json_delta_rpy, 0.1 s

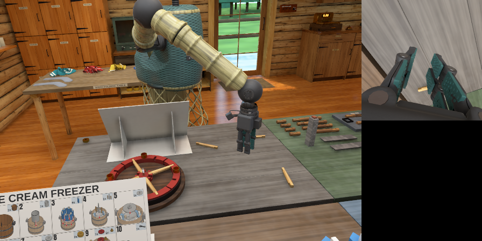R 863 -168 155, -1 0 -100, -40 92 0, 30. Base. Camera 1502 -815 696, -79 44 -43, 51 86 -5

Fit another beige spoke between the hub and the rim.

{"base": {"forward": 0.0, "left": 0.0, "turn_left": 0.3}}
